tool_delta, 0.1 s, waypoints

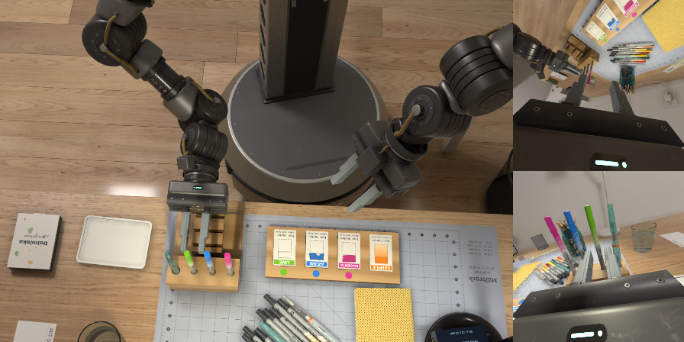R -125 1111 323, -7 0 -100, -100 0 7, 22. L 142 943 365, -51 82 -26, 45 0 -89, 44. Camera 1221, -1 92 39, 100 1 0

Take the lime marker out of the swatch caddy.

R500500517500499500500 L500500499499499502500
